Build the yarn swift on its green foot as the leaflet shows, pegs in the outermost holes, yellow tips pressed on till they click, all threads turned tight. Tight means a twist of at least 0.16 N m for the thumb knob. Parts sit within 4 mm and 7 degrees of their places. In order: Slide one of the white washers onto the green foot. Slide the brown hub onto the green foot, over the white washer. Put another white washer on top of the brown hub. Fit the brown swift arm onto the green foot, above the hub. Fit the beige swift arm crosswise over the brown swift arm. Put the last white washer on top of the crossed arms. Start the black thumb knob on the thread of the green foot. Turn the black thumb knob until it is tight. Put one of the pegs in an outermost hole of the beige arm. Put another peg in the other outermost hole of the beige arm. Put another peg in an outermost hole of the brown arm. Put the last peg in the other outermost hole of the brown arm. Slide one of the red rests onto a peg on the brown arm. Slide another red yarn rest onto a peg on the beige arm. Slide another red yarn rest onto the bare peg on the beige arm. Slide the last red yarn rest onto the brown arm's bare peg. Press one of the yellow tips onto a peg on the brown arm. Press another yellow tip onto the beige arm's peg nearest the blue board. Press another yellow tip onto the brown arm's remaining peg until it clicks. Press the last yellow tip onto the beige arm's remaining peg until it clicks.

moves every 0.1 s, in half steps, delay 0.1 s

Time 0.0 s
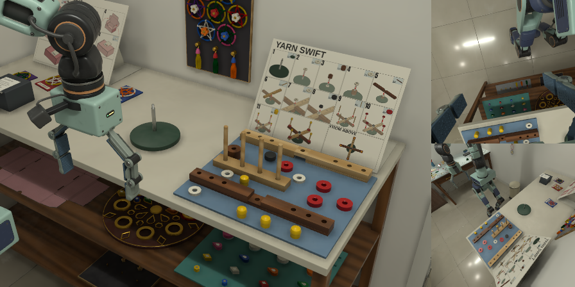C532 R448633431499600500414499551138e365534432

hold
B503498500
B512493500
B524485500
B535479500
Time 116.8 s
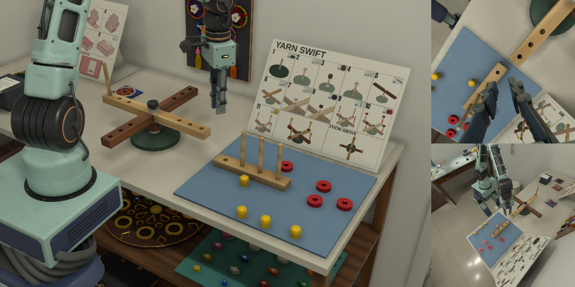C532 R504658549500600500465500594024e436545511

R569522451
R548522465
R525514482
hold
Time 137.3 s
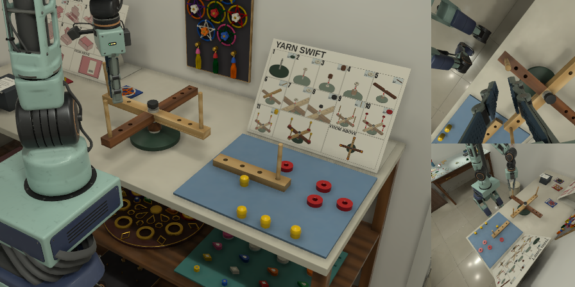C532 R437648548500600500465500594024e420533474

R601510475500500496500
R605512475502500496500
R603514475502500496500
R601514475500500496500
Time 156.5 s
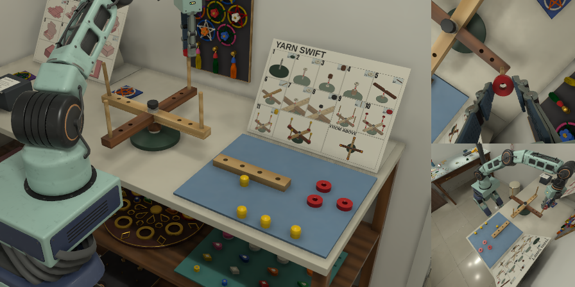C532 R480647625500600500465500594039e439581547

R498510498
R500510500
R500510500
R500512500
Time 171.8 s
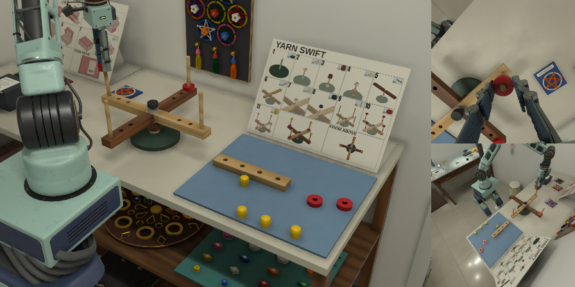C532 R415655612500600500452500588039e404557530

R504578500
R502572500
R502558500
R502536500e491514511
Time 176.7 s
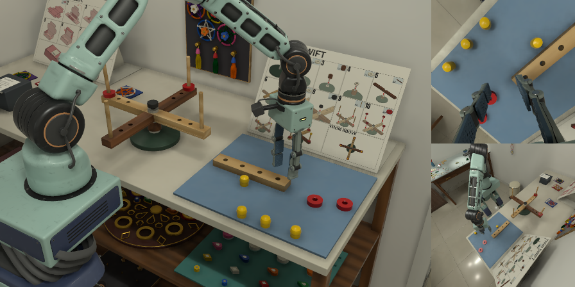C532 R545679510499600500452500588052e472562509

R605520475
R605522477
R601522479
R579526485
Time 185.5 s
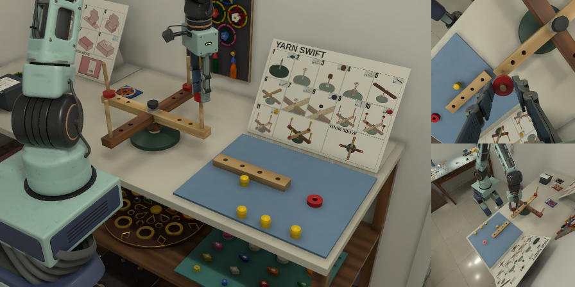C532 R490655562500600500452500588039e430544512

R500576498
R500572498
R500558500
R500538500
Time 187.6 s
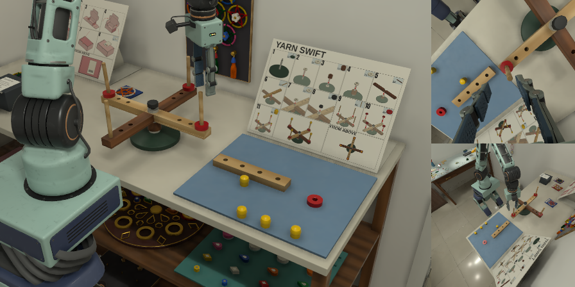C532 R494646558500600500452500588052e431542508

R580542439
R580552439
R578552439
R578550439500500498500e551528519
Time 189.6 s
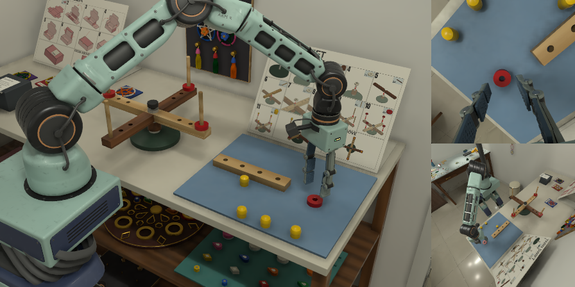C532 R563689506500600500452500588052e486576507

R500522500e505514510
R498540498
R498546498
R500540500
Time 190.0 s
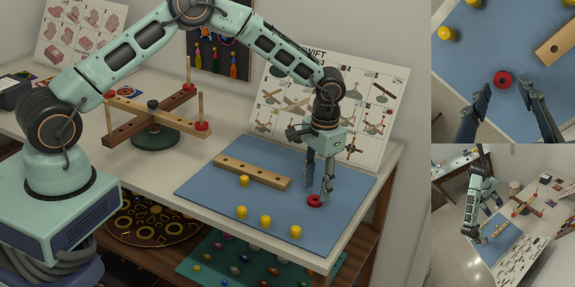C532 R563693506500600500452500588052e487579508

R500524500
hold
hold
R500500500500500500482
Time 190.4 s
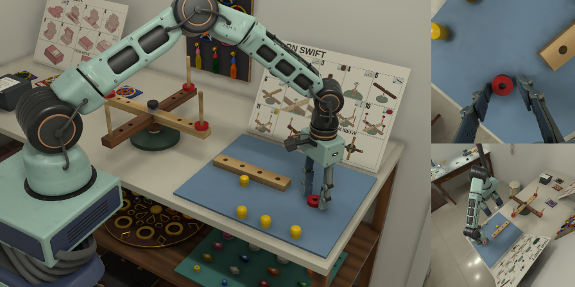C532 R563699506500600500452500588052e489582508

hold
hold
hold
hold
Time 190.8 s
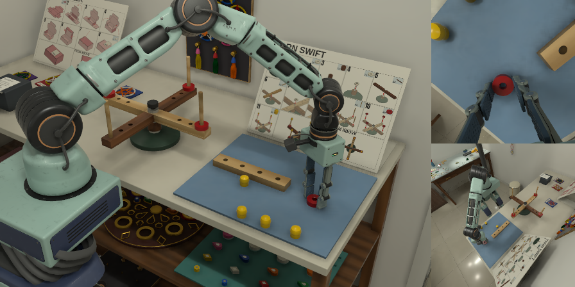C532 R563699506500600500452500588039e489582508

hold
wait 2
R492478503
R480456507
R453442517500502500500
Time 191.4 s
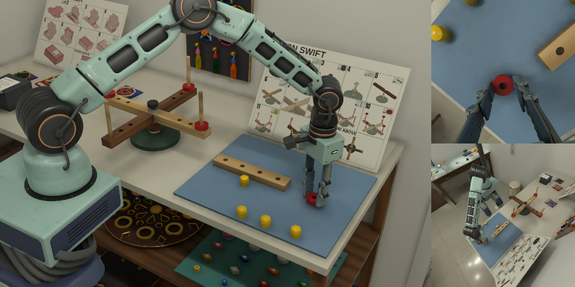C532 R561696506500600500452500588038e488580508

R426444527500504500500
R412448532498506500500
R408452532498506502500
R406458534500508502500
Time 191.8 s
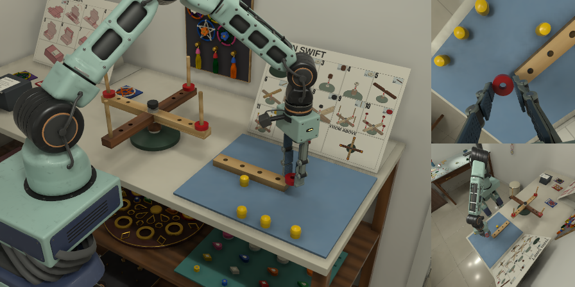C532 R546684511501600500455500589038e475566510

R404460534500508502500
R404460534500508502500e420450505
R404462534500508502500
R404462534498510502500
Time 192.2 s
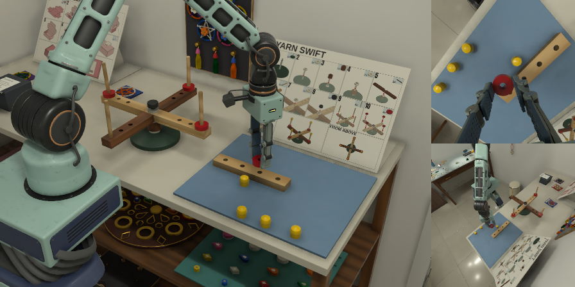C532 R525675519501600501460500592038e457553511

R406462534498510502500
R406462536500510502500
R406462534500508502500
R406462534500508502500
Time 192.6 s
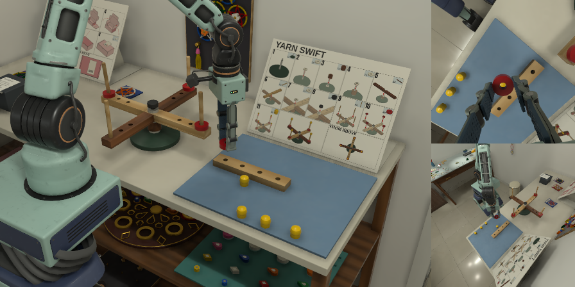C532 R504667526501600500467500594038e440543507

R404460534500510502500
R404462534500510502500
R404462534500510502500
R404462534500510502500
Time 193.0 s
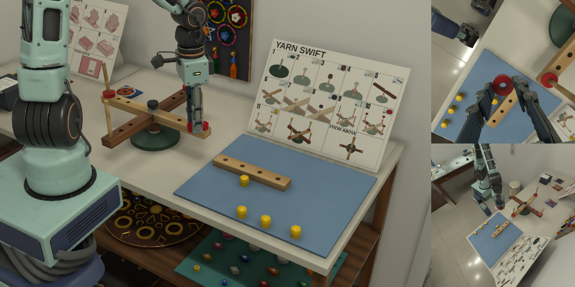C532 R483659533501600500473500596038e427536494

R404462534500508504500
R404462536500508504500
R406462536500508502500
R404462534500508502500
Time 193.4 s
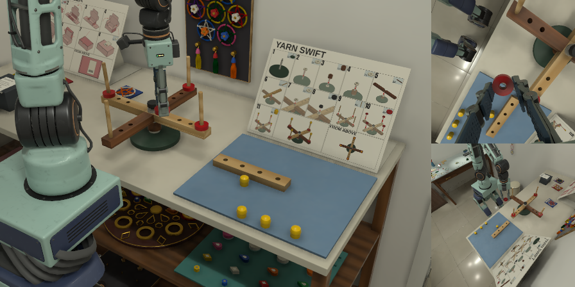C532 R463650540501600500479500598038e422533480

R402464534502508502500
R402466534502508502500
R406472534500506502500
R426486527
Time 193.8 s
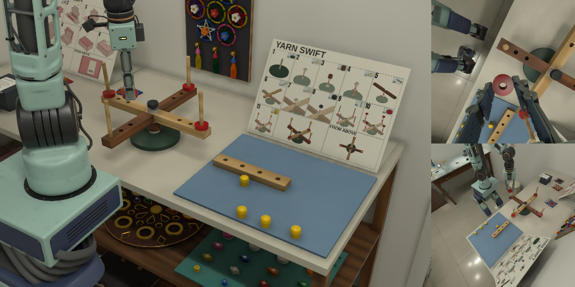C532 R442643547501600500485500599038e422532472

R451502517500502502500
R477506510
hold
R500500500500500502500
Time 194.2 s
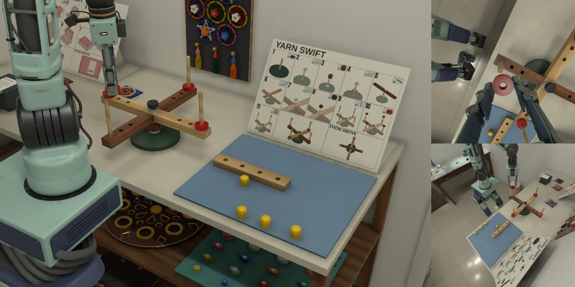C532 R433642550501600500486500599038e421532473

hold
R500500500
R498504500
R494506500
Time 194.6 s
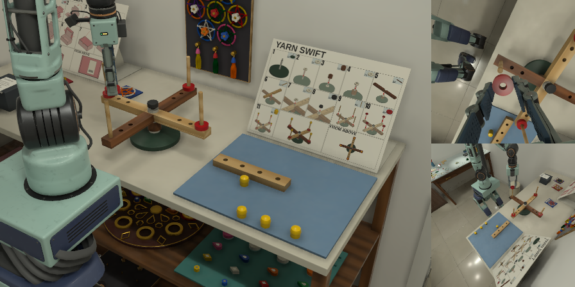C532 R433642550500600500486500599038e421532473

R492508499
R494508498
R494508498
R492508501
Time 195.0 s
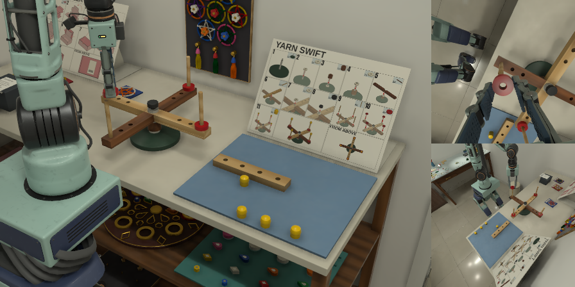C532 R432644550500600500486500599038e421532473

R492508499
R494508498
R494506498
R492508501
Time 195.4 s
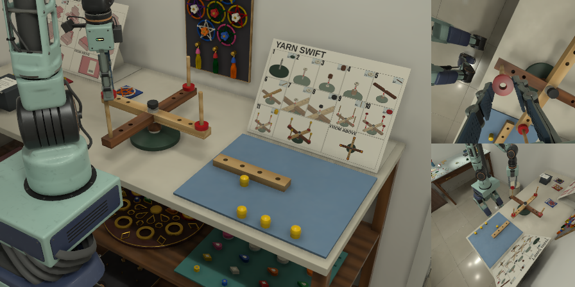C532 R430646550500600500486500599038e420532474

R492508501
R494508498
R494508498
R494508498
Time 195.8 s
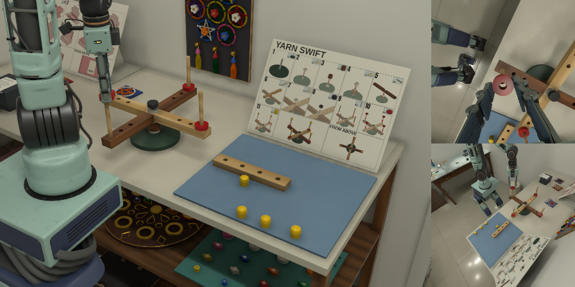C532 R428648550500600500486500599038e420532475

R496508500
R498508500
R500510500
R500510500
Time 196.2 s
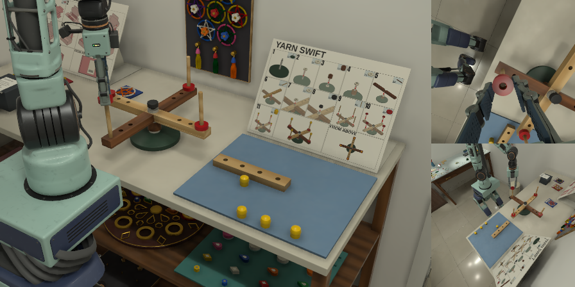C532 R428649550500600500486500599038e420532476

R502510500
R502510500
R500510500
R500510500
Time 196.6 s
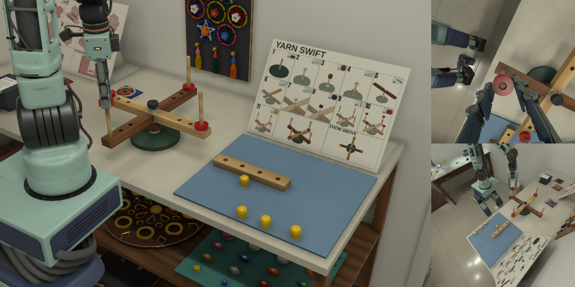C532 R428652550500600500486500599038e419533477

R500510500
R500508500
R500506500
hold
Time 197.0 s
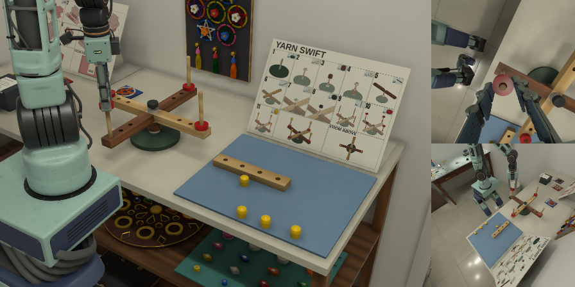C532 R428654550500600500486500599038e419533479

hold
hold
R500522500
R500550500
R500572500
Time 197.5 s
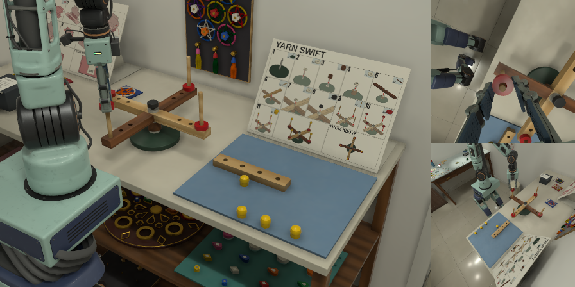C532 R428655549500600500486500599038e418533480

R500578500
R500570500
R500556500e481514549
R500536500
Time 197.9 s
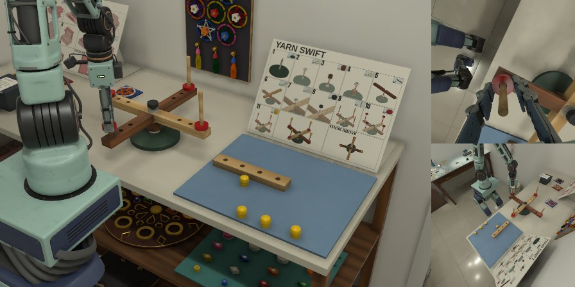C532 R428671550500600500486500599038e415535493

R500522500
R500510500
R498502500500500500514
hold
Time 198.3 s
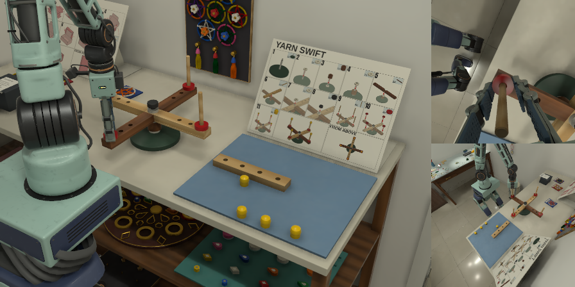C532 R428677550500600500486500599038e413537498

R500500500
hold
hold
hold
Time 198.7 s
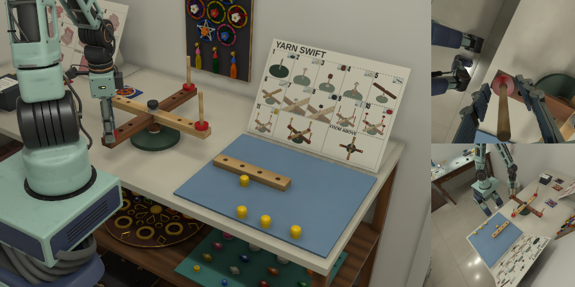C532 R428677550500600500486500599053e413537498

R500474500
R500446500500500500487
R500418500
R502402498
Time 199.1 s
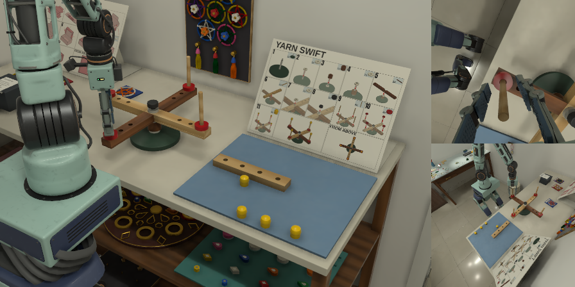C532 R428669549500600500486500599050e414535493

R506394496
R515402489
R542444473
R571492455
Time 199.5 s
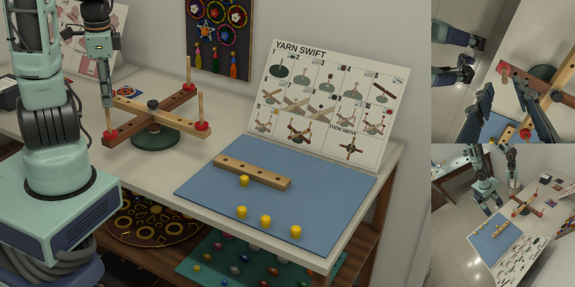C532 R430648548500600501486499599040e420533475

R587524444
R587536444
R587540444
R587542444
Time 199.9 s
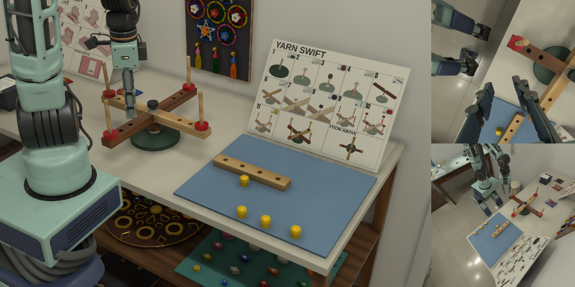C532 R448653537499600500486499599040e423533469

R586542442
R587540444
R587540444
R587540444
